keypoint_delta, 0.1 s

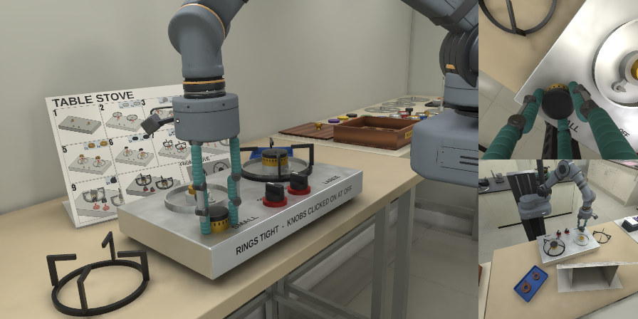R -54 270 617, 0 100 0, -60 0 80, 46. Camera 356, -1 27 96, 100 5 0

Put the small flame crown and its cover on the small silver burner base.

R500493500495500507505500493
